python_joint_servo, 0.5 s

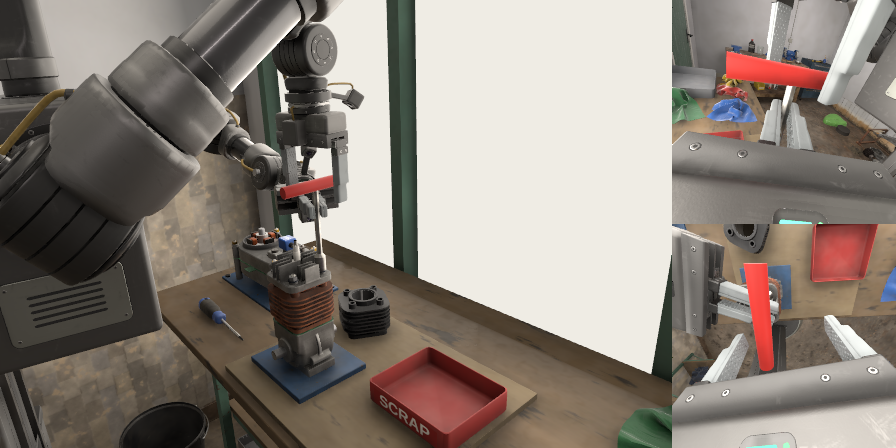R joints 130 7 -101 113 -68 34 0, 403 -32 366, 0 0 -100, 34 -94 0, 97. L joints 84 40 -110 117 12 27 -106, 414 -7 322, -23 -97 0, -97 23 0, 9. Torso joints 821. Base. Camera 98 -724 565, 41 85 -32, 89 -46 -6
right.servo_j([2.266, 0.116, -1.756, 1.979, -1.182, 0.592, -0.005])
right.gripper.move(0.097)
left.servo_j([1.469, 0.693, -1.918, 2.036, 0.212, 0.469, -1.855])
left.gripper.move(0.009)
torso.move(0.821)
base.move(0.000, 0.000, 0.000)

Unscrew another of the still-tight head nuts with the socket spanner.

right.servo_j([2.255, 0.038, -1.767, 1.862, -1.187, 0.603, -0.045])
right.gripper.move(0.021)
left.servo_j([1.471, 0.693, -1.919, 2.037, 0.210, 0.469, -1.853])
left.gripper.move(0.007)
